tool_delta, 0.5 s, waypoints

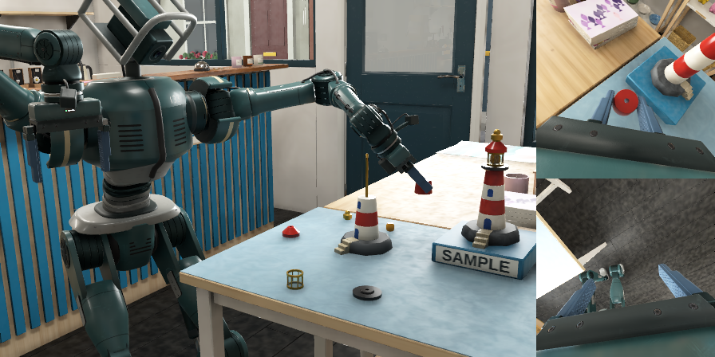R -351 223 1016, 0 100 0, -80 0 -59, 110. L 361 361 1373, 67 75 0, 1 0 -100, 40. Base. Camera 497, -1 24 97, 100 3 0

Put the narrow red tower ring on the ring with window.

R500500499500500500500 L509533344519500479461 B500500500
